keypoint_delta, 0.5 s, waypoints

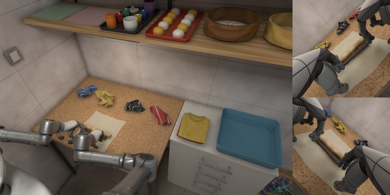R -349 955 601, 1 100 2, 22 -2 98, 40, tips 14 23 134, 25 79 136, 7 79 135, -11 44 71. L -495 957 669, 1 100 2, -58 2 -81, 39, tips 14 -23 134, 25 -79 136, 7 -79 136, -11 -44 71. Base. Camera 1806, -4 69 72, 100 5 0

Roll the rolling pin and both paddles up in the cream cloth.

R491529506500501505498500496t500500501m500499500r500500500 L496527504501500499501499499t499500500m500501500r500500499 B500500500
